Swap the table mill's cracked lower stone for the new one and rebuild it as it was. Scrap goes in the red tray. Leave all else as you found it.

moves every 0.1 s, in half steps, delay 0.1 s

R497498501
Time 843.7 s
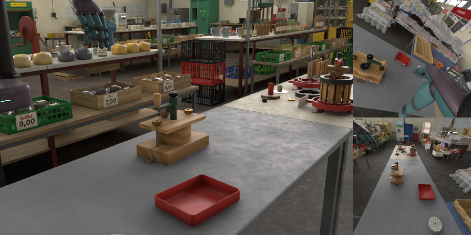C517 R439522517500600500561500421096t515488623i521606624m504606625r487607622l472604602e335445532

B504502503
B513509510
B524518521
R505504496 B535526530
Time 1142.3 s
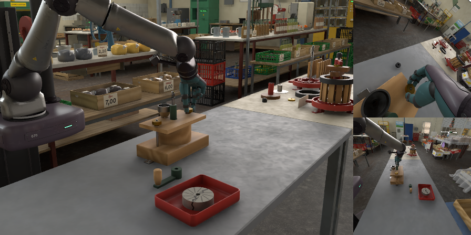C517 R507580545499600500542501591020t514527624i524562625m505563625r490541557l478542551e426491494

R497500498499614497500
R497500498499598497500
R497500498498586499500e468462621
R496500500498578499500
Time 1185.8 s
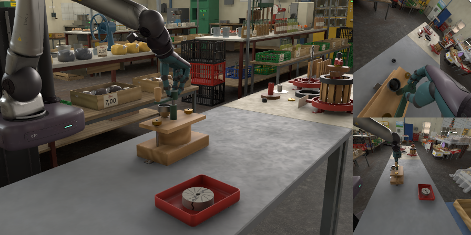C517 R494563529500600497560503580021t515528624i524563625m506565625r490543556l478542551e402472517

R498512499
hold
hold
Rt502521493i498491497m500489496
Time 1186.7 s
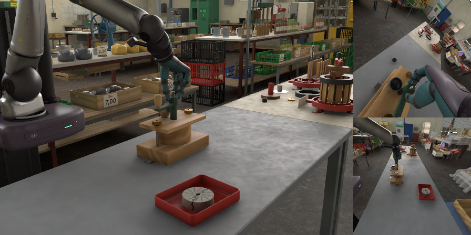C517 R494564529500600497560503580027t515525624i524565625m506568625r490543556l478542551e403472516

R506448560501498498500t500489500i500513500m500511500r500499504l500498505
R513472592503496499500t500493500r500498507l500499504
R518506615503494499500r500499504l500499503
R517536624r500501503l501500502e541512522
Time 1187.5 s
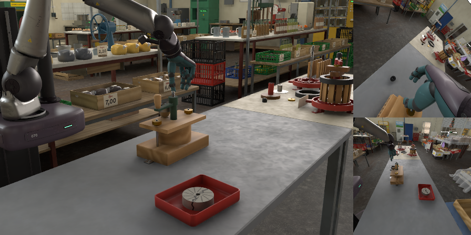C517 R500567562500600499557501582050t515514624i524579625m506579625r490541564l478540558e409473523

R509612582
R508620568503498499500l501500501
R505618550
R502610532
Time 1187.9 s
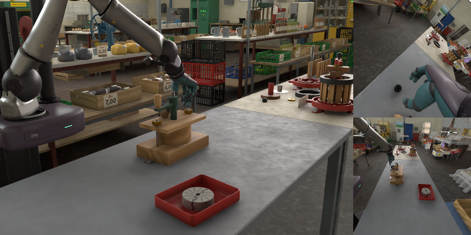C517 R502588577499600500555500583050t515514624i524579625m506579625r490540566l479540559e423481525

R500584516
R497558505
R497528501
hold
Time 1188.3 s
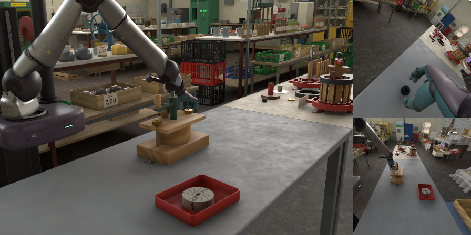C517 R503602580500600500555500583050t515514624i524579625m506579625r490540566l479540559e434489524

hold
hold
R496508500t500505500i500496500m500495500
R494516499t501508499i500497500m500496499r500500499
R492524498t500504500i500496500m500497500r499500500
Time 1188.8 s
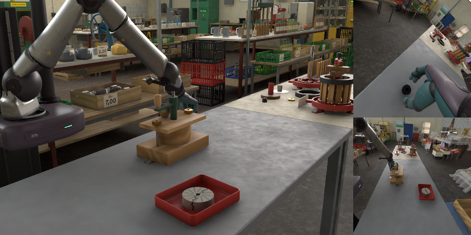C517 R503604580500600500555500583048t515515624i524578625m506578625r490540566l479540559e435490523

R494524499t500508499i499496500m500496499r500500499l500500499
R496518500t500498500i500500501m500501500r500500501l500499500
Rt500498500i500500501m500500501r500500501
Ri500501500m500501501
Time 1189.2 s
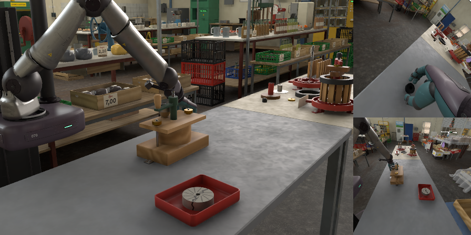C517 R502608579500600500555500583037t515522624i523574625m506574625r490540566l479539559e438492522

hold
Rr500500499
Rt500504501i500495500m500494500
hold
Rt500504500i500495500m500494500
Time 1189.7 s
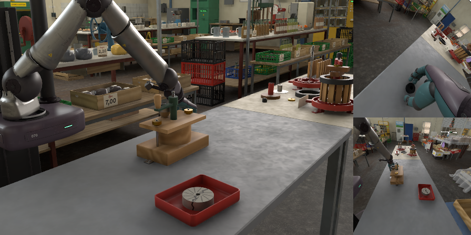C517 R502608579500600500555500583036t515521624i523572626m506572626r490540566l479539559e438493522

Rt500505500i500495500m500494500
Rt500505500i500495500m500494500
Rt500505500i500495500m500494500
Rt500501500i500494500m500499500
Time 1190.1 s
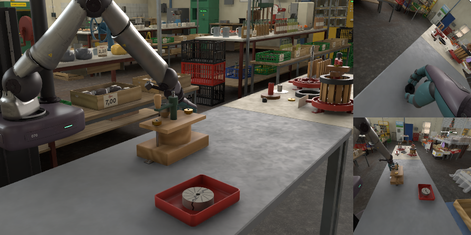C517 R502608579500600500555500583025t515526625i523566626m506565626r490540566l479539559e438493522

Ri500495500
Rm500500499
Rt500509498i500498499m500494498
Rt501515496i499496498m500492497r500500497l500501498
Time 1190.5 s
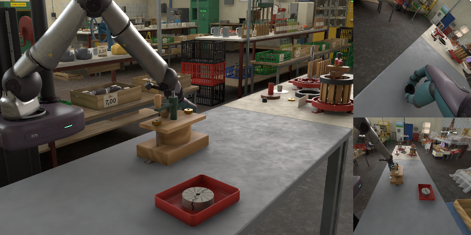C517 R502608579500600500555500583024t515525625i524562626m506565626r490540566l479539559e438493522

Rt501514497m500493498l501500497
R498496499t501514496i499495498r500500497l501501497
R498484499m499493497r500500497l501501497
R498466499500498500500i499494498m499492497r500500497
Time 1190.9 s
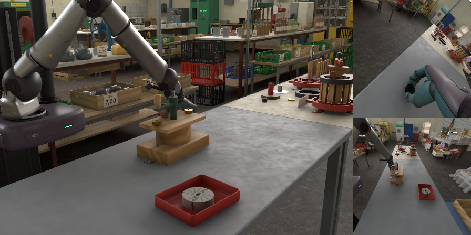C517 R502608579500600500555500583021t515527624i524562625m507564626r490540563l479539557e438493522

R496434495500494500500t501514497r500500497l500500498e461464519
R495404488500488500500r500501497l500500498
R494378475500478500500l500500498
R492366458500466500500t501516495i499493498m500491496r500501498l500501498
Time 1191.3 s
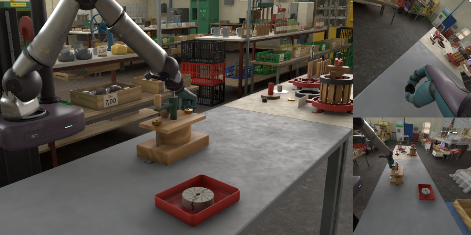C517 R502596578500600500551500586021t515527625i523562625m506564626r490540559l479540553e432487523

R490364443500452500500t501518495i499492498m500490496r500501498
R488368430500440500500l500501499
R486374417500430500500r499501499l500501499
R485382407500420500500r499501499e502506466
